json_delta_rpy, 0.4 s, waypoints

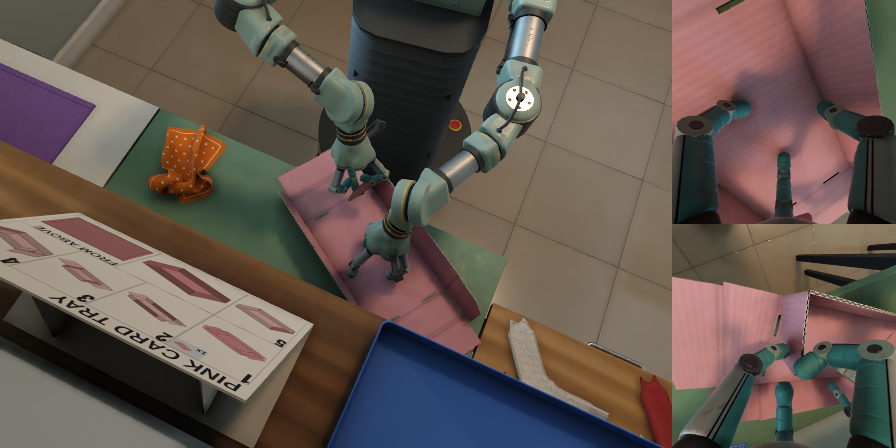R 552 -30 56, 24 18 -95, 79 53 31, 10, tips 0 0 147, 17 10 108, -17 10 108. L 706 48 26, 24 -20 -95, 74 -60 31, 84, tips 0 50 147, 43 -25 146, -43 -25 146. Base. Camera 1122 56 1191, -38 -8 -92, -28 96 3

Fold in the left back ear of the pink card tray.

{"right": {"position": {"x": 13.0, "y": 30.5, "z": -2.7}, "rotation": {"roll": 0.7, "pitch": 0.1, "yaw": -3.1}, "grip": 0.08, "thumb": {"thumb_x": 0.0, "thumb_y": 1.0, "thumb_z": -1.0}, "index": {"index_x": 0.1, "index_y": 0.1, "index_z": -0.1}, "middle": {"middle_x": 0.2, "middle_y": 0.0, "middle_z": 0.1}}, "left": {"position": {"x": -1.0, "y": 1.1, "z": -17.5}, "rotation": {"roll": -0.7, "pitch": 0.3, "yaw": 0.4}, "grip": 0.69, "thumb": {"thumb_x": 0.0, "thumb_y": 0.8, "thumb_z": 0.0}, "index": {"index_x": 8.0, "index_y": -8.0, "index_z": 2.0}, "middle": {"middle_x": -9.0, "middle_y": -8.0, "middle_z": 1.0}}, "base": {"forward": 0.6, "left": 0.0, "turn_left": 0.0}}
